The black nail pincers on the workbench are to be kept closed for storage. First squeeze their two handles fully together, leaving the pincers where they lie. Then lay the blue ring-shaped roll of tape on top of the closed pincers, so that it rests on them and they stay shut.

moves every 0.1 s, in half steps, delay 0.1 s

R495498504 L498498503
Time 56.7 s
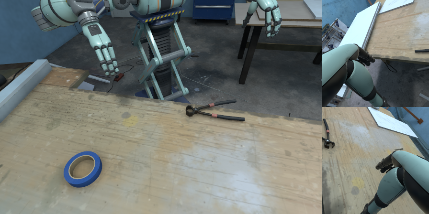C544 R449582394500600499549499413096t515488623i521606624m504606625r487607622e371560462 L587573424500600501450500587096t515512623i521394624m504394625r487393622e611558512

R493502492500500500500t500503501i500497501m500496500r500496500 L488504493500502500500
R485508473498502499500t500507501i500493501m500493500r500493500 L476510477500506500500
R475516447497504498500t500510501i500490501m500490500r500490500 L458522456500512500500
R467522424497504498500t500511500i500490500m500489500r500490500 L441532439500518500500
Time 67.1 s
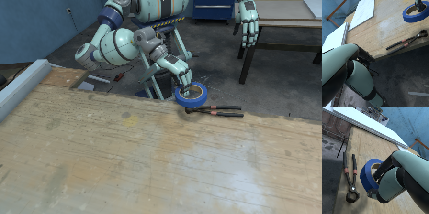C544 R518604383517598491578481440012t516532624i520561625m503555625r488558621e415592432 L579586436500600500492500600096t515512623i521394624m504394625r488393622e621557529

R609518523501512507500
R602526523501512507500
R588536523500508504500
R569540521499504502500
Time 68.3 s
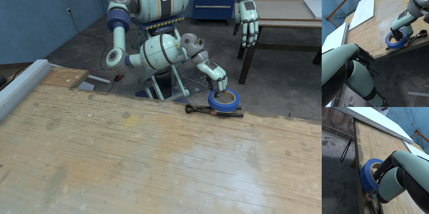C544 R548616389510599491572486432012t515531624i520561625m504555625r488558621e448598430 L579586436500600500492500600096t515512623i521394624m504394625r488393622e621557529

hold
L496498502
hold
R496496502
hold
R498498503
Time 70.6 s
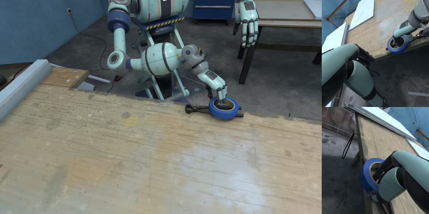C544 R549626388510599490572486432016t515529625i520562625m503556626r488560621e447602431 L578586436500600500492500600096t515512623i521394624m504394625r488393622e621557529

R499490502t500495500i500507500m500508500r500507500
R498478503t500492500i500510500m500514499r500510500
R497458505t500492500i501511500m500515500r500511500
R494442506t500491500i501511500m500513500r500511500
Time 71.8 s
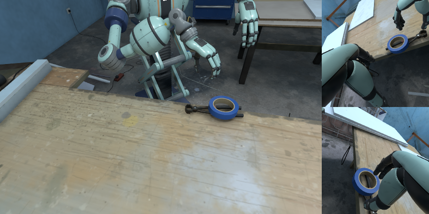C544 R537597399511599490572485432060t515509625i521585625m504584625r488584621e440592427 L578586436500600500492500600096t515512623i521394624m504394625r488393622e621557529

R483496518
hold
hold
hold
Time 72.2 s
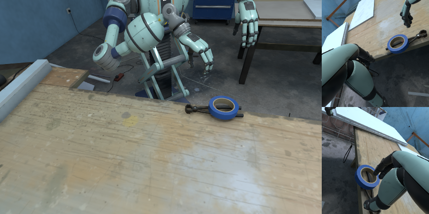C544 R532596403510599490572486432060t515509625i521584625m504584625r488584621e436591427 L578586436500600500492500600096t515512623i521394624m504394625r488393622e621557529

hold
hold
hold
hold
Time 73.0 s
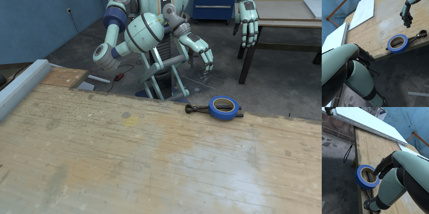C544 R533596403510599490572486432060t515509625i521584625m504584625r488584621e436591427 L578586436500600500492500600096t515512623i521394624m504394625r488393622e621557529

R498498503
hold
hold
hold
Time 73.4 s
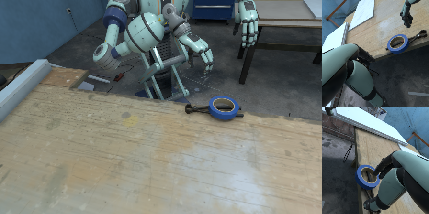C544 R532596403510599490572486432060t515509625i521584625m504584625r488584621e436591427 L578586436500600500492500600096t515512623i521394624m504394625r488393622e621557529

hold
hold
hold
hold
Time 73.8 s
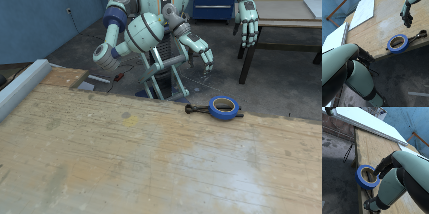C544 R532596403510599490572486432060t515509625i521584625m504584625r488584621e436591427 L578586436500600500492500600096t515512623i521394624m504394625r488393622e621557529

done
